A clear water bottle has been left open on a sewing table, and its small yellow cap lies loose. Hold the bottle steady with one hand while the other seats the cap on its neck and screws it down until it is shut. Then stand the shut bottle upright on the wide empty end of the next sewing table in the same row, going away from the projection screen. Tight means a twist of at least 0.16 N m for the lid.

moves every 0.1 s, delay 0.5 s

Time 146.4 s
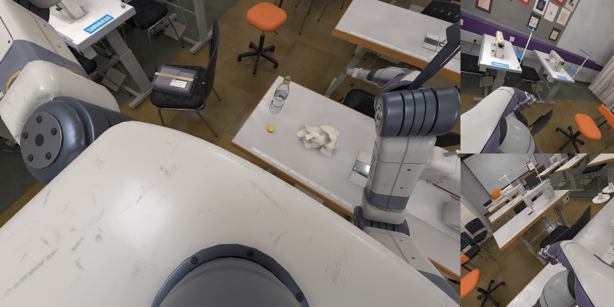C569 R584574334485546588599512511096t515488623i521606624m504606625r487607622l472604602e593614243 L479539391550549572583499444096t515512623i521394624m504394625r487393622l472396602e398539336 E533569

hold
B500505495
B500517483
B500532467
B499546453
B497554446
B495556444
B494549450
B494538460
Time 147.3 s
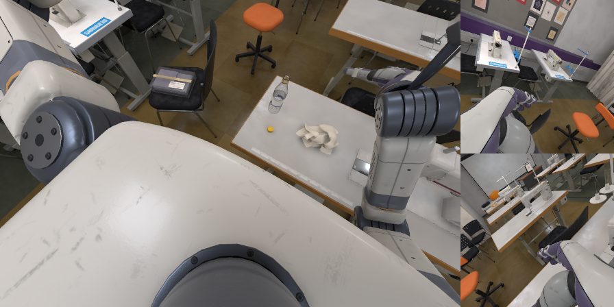C569 R584575334485545588599512511096t515488623i521606624m504606625r487607622l472604602e593614244 L479539391549549572583499444096t515512623i521394624m504394625r487393622l472396602e397540335 E533569

B495523475
hold
hold
hold
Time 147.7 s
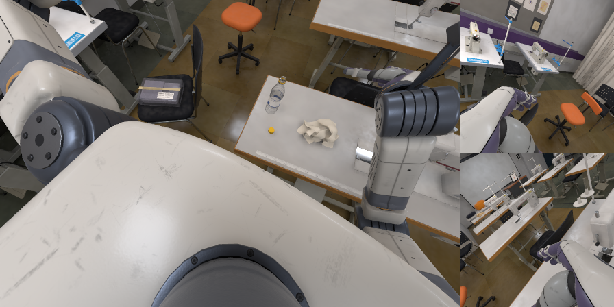C569 R584574333485546588599511511096t515488623i521606624m504606625r487607622l472604602e596614243 L479540391550549572583498444096t515512623i521394624m504394625r487393622l472396602e399539332 E533569

hold
hold
hold
hold
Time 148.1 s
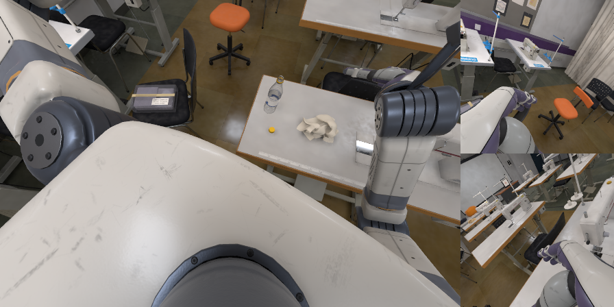C569 R584574334485546588599511511096t515488623i521606624m504606625r487607622l472604602e594614242 L479539391550549572583498444096t515512623i521394624m504394625r487393622l472396602e399539336 E533569

hold
hold
hold
hold
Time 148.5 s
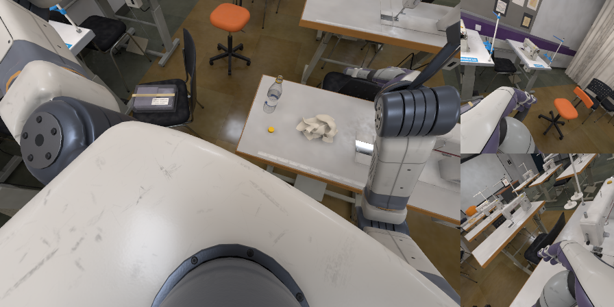C569 R584575334485546588599512511096t515488623i521606624m504606625r487607622l472604602e593614243 L479539391550549572583499444096t515512623i521394624m504394625r487393622l472396602e398539336 E533569

R501501504500495489500t500502501i500498501m500498500r500498500l500498501 L502507500500501499500
R503503508500490476500t500512501i500488501m500488500r500488500l500491505 L505513499501503499500
R506506510499485463500t500511501 L507518498502504498500
R505509510498481456500t500513500i500488500m500488500r500489500e537482464 L508518498502504498500
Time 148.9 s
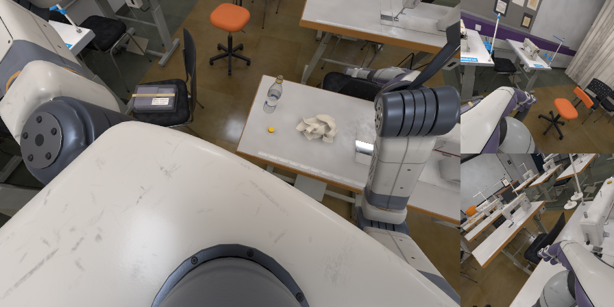C569 R584575334485546588599512511096t515488623i521606624m504606625r487607622l472604602e593614243 L479539391550549572583499444096t515512623i521394624m504394625r487393622l472396602e398539336 E533569

R502513508497479452500t500511500i500489500m500488500r500488500l501489503e539477460 L508521498502505498500
R499516506497478452500t500513500i500488500m500488500r500488500l501489502e535474461 L508523498502505497500
R496518502497478452500t500507500i500489500m500488500r500488500l500489501e530473463 L509526498502506497500
R495520499497478452500t500505500i500496500m500495500r500495500l500498499e527473466 L510527498502506497500
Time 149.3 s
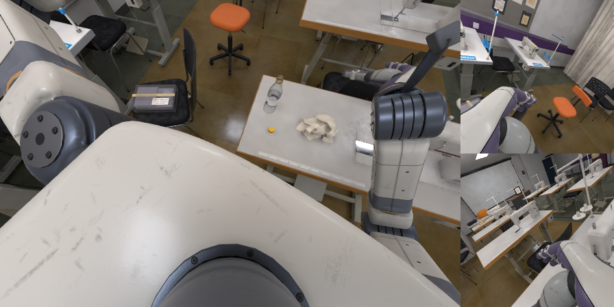C569 R585575336487549586598492519089t515495624i521598626m504600625r487600622l472600605e597613239 L480542390552548571581498442096t515512623i521394624m504394625r487393622l472396602e398540335 E533569

R494521496497478452500t500499500m500499500r500496500l499498499e523473469 L510528498502506497500
R493521494498477451500t500507500i500497500m500499500l500499500e520473472 L510528498502506497500
R492521492499477451500t500503500i500499500m500498500r500499500e517473475 L510528498502506497500
R492521490500477451500t500507500i500496500e515475479 L510528498502506497500
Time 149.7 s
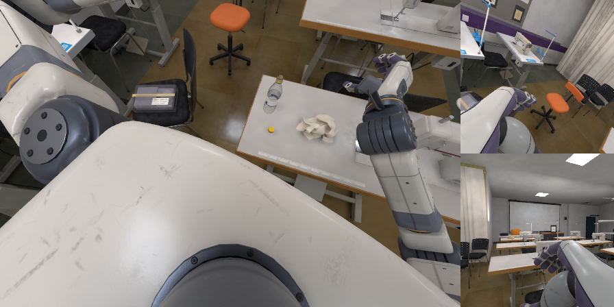C569 R586581339498557582566439544060t515509624i521583626m504585625r487585622l473585610e610605226 L483551390558544569577497437096t515512623i521394624m504394625r487393622l472396602e395543334 E533569

R491520489502477452500t500499500i500501500e512478482 L510527498502506497500
R491519489503476453500t500499500e509481485 L510527498502505497500
R492517489504478457500i500501500 L510524498502505498500
R494514490504480461500e501494493 L509523498502505498500e501513501
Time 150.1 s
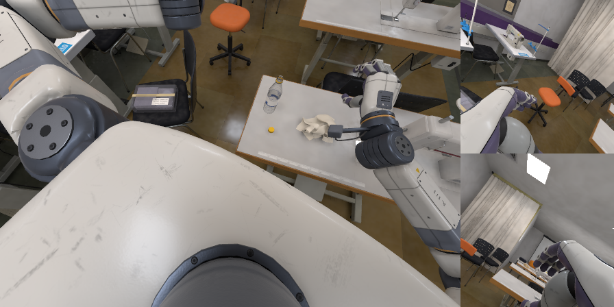C569 R584589337512557581503418557052t515513624i521579626m504581625r488580622l472582609e619595214 L488561389565540565572496431096t515512623i521394624m504394625r487393622l472396602e394546333 E533569

R494514490505481464500e500498495 L508521499502505498500e500521499
R495512491506481465500e500499494 L508521499501504497500e500526498
R496512491506481465500e499501495 L508521499501504498500e500526497
R497514491508480462500e498503497 L509523499502505498500e500528496
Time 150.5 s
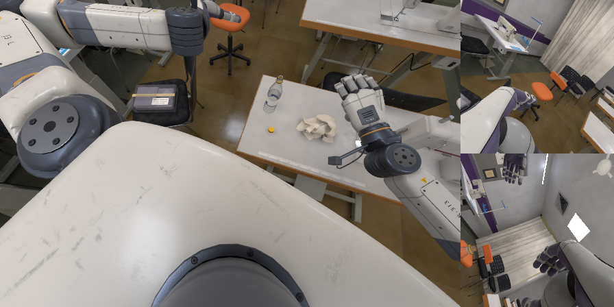C569 R581596333519544588438436546049t515515624i521579626m504579625r488580622l473582609e624586207 L492571388571535561567496425096t515512623i521394624m504394625r487393622l472396602e394549333 E533569

R497515491510478458500e499502499 L509526498502506497500e500530494
R498514491512476456500 L510527498502506497500e500532492
R500514492512475455500 L510529498502506497500e502533491
R502513494514475455500 L510529499502505497500e502534490
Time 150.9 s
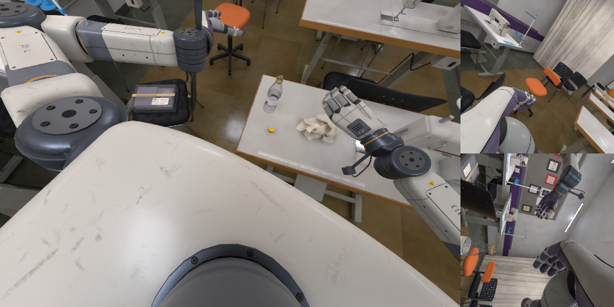C569 R578600330514529595406472522050t515514624i521579626m504579625r488580622l473582609e625585204 L496579387576532557562495421096t515512623i521394624m504394625r487393622l472396602e394556333 E533569

R504513496515474456500 L510529498502505497500e502534488
R504512497515473457500 L510528498502506497500e503534486
R505511498516473457500 L510528498503506497500e503534484
R505510499517473458500 L510528498503506497500e505534483
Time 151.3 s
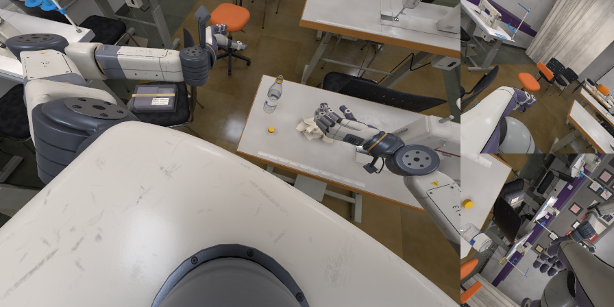C569 R577605326496512599404527493050t515514624i521579626m504579625r488580622l473582609e624585203 L499589387581528552555496417096t515512623i521394624m504394625r487393622l472396602e394567331 E533569

R505509501518472459500 L511528498502506497500e506535481
R506507502519472460500 L511527498502506497500e508535479
R505507503519471460500 L511527498502506497500e509535477
R504506503520470460500 L510528498502505497500e511535476
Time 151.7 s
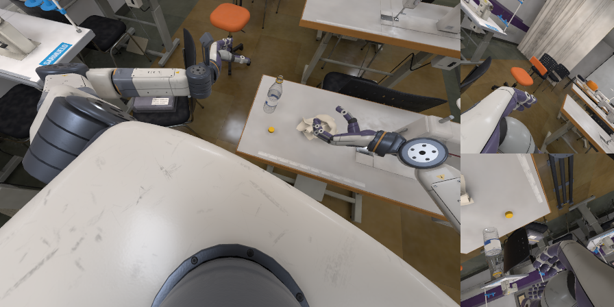C569 R577610324465503594441577476050t515514624i521579626m504579625r488580622l473582609e625583206 L504599386585523546549496413096t515512623i521394624m504394625r487393622l472396602e395580327 E533569

R502506503520469461500 L510528498502505497500e513536474
R501506502520468462500 L511528499502506497500e516537471
R500506503521468463500 L511527499503506497500e519536469
R498507502521468463500 L511528498503506497500e523536466
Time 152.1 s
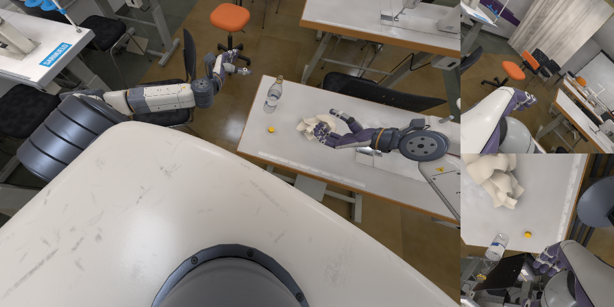C569 R578613324435509576499599488050t515514624i521579626m504579625r488580622l473582609e626582209 L508610385590518540541498409096t515512623i521394624m504394625r487393622l472396602e398593319 E533569

R497507501522468464500 L510527498502505497500e528536464
R495507499522468465500 L510527498502505497500e534536461
R495508499522467464500 L511527499502506497500e543536457
R494508498522468464500 L511528499502506497500e553535455
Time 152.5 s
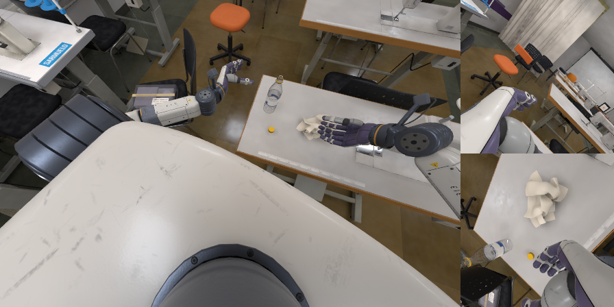C569 R578616324419530549546585524050t515514624i521579626m504579625r488580622l473582609e627580213 L512620384593513533534499406096t515512623i521394624m504394625r487393622l472396602e403607310 E533569

R493508497523468464500 L511529498502506497500
R493507496523469465500 L510528498502505497500
R492506496523469464500 L511527498502505497500e547512481
R492506496523470463500 L510524498502505497500e533506493
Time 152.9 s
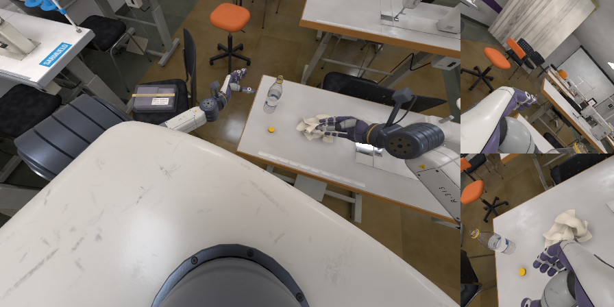C569 R577620323423558527558545568050t515514624i521579626m504579625r488580622l473582609e627579214 L517631383596509527527501404096t515512623i521394624m504394625r487393622l472396602e413621296 E533569

R491504496524471463500 L509520499502504498500e520502501
R492502496522474466500 L507518499501504498500e513501504
R494501496519479471500 L507517499501504498500e509500507
R497501498512487481500 L505512499e506500506
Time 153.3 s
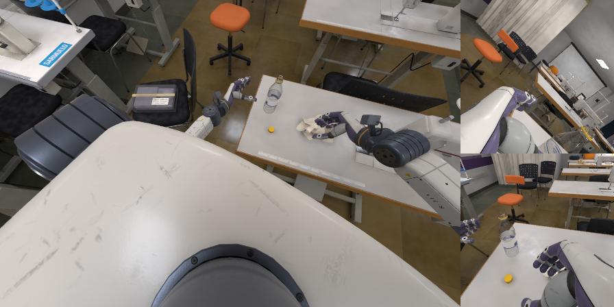C569 R575624322448583521532496595050t515514624i521579626m504579625r488580622l473582609e627578213 L521641383598504519519503402096t515512623i521394624m504394625r487393622l472396602e435632280 E533569

R498501499 L503506500e502500503
Le500500501
hold
hold
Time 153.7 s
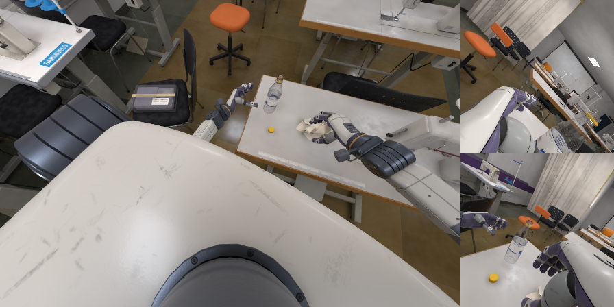C569 R574626321480592535486462592050t515514624i521579626m504579625r488580622l473582609e628578211 L524649382599501513513504401096t515512623i521394624m504394625r487393622l472396602e445634279 E533569

L511499501e504499505
L523500503e511499509
L538500505501500500500e523499512
L545500505501500501500t500499500r500502500l500501501e533499512
L547499504t500495502i500503501m500502500
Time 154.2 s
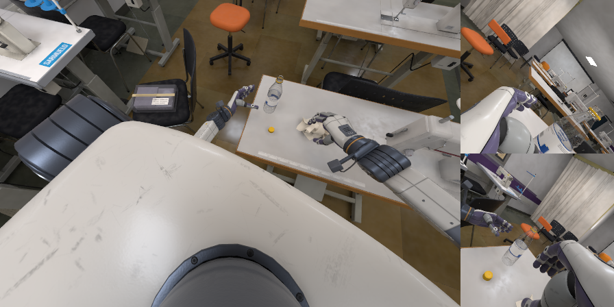C569 R573626321488591540474458587050t515514624i521579626m504579625r488580622l473582609e627579210 L525652382599500512512505401096t515512623i521394624m504394625r487393622l472396602e447634281 E533569

R500500500501500500500 L541500504t500496501i500504501m500505500r500505500l500503502
L532500503t500492502i500503501m500502500
L525500503t500485502i500505501m500503500r500505500l500503502
L520500502t500498501i500502501m500501500l500503502e513496507
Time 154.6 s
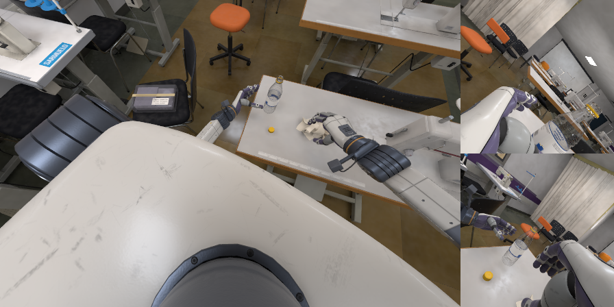C569 R573626321488591540474458587050t515514624i521579626m504579625r488580622l473582609e627579210 L533652383599500512512505401096t515512623i521394624m504394625r487393622l472396602e451634284 E533569

R500500500 L517500502t500491502i500507502m500504501e508497508
L511500501t501483502i500511502m500507501r500501500
Lt501474501i499515502m500508500
Lt501478500i499512501m500506500r500503500l500501500
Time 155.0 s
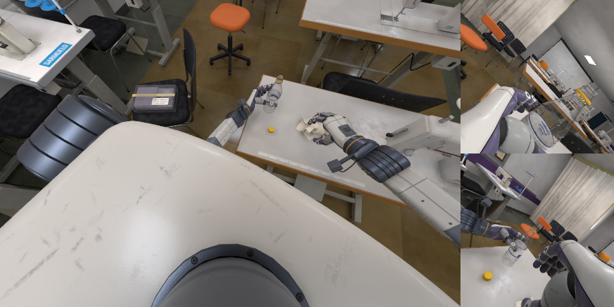C569 R573626321488590541474457587050t515514624i521579626m504579625r488580622l473582609e627579210 L549651384599500511511506401095t515508624i521398625m504397625r488398622l472398604e464633288 E533569

Lt500485498i500510500m500505500r500504500l500502501
Lt500488498i500511500m500504500r500505500l500502501
Lt500489497i500512499m500504499r500504500l500503501
Lt500489496i500511498m500505499r500506500
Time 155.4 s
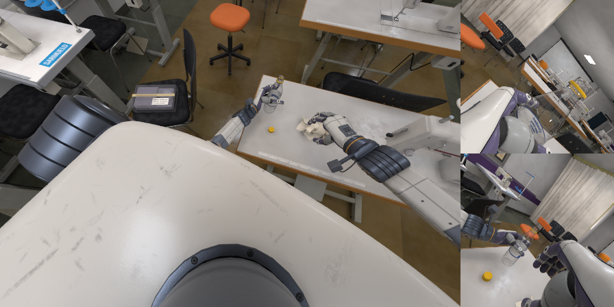C569 R573626321488590541474457587050t515514624i521579626m504579625r488580622l473582609e627579210 L556651385599500511511506401078t515495627i521405627m504401626r488401622l472402606e468631290 E533569

Lt500487496i500511498m500506499r500507500
Lt501479493i500519496m500515499r500516500l500506502
Lt500480493i500520496m500515498r500516500l500506502
Lt500480494i500519497m500513499r500513500
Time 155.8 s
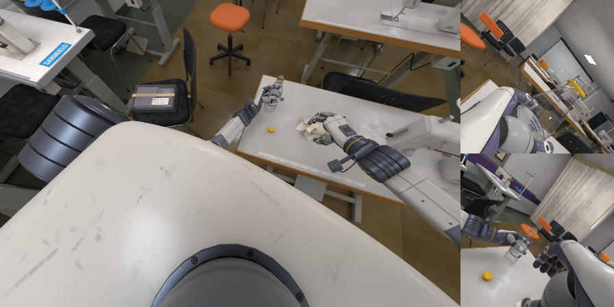C569 R573626321488590541474457587050t515514624i521579626m504579625r488580622l473582609e627579210 L556651385599500512511505401055t516481627i521414627m504408626r488405622l472405607e468631290 E533569

L498494499t500480494r500507500
L494482499t500479494i500514498r500504499
L483471498500497499500t500478494l501502501
L468467497500494499500
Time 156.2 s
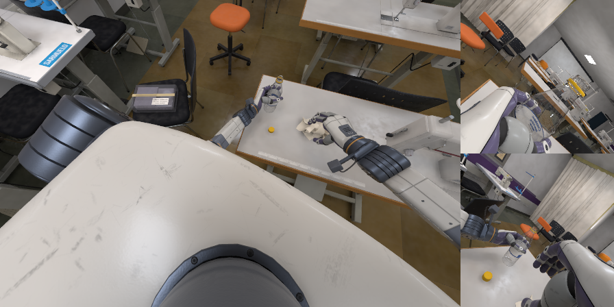C569 R573626321488590541474457587050t515514624i521579626m504579625r487580622l473582609e627579210 L556651385599500512512505401042t516476624i521421625m504416625r488414622l473408608e468631291 E533569

L455471494500491500500
L448477494500489500500t500478495m500501500l501502501
R497504504498500499500 L446482494500488499500
R493512510496500499500 L446484494500487499500
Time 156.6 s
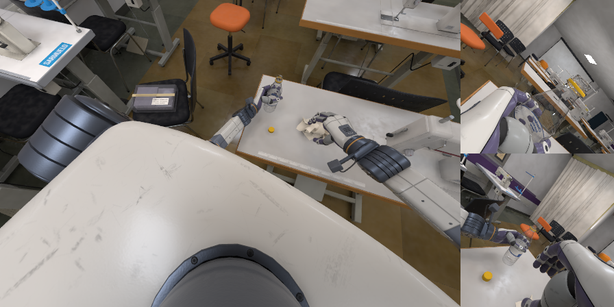C569 R573626321488590541474457587050t515514624i521579626m504579625r487580622l473582609e627579210 L555649385599501512511505401035t516476623i521425624m504428624r488425622l472411609e465632290 E533569

R486521519493500498500 L445484494500487499500
R481529526490500497500 L445485495500487499500
R477535530488500497500 L444485495500487500500t498478495i500512499m500501499l501501500
R476536532488500496500 L445485495500487500500
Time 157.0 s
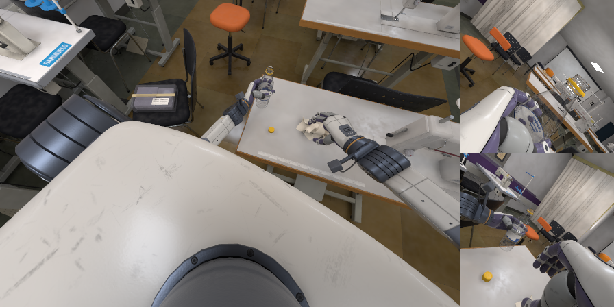C569 R573626321488590541474457587050t515514624i521579626m504579625r488580622l473582609e627579210 L540638383597501522522505403035t516477623i521425624m504428624r488425621l472409609e451634283 E533569

R476536532488500496500 L450485495501488500500
R476536532488500496500 L457487496501489499500
R477536531488500496500 L471491497500492499500
R476537531488500496500 L485496499
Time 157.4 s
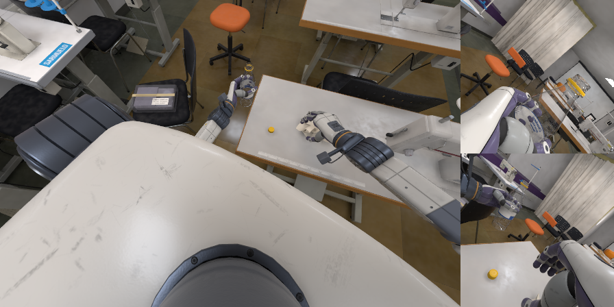C569 R569633327490594533473465590050t515514624i521579626m504579625r488580622l473582609e625583221 L518631382592500539539505408035t516477623i521425624m504428624r488425621l472409609e442634270 E533569

R479533529489500497500 L496499500500499500500
R482527524491500497500
R488518516494500498500
R494509507
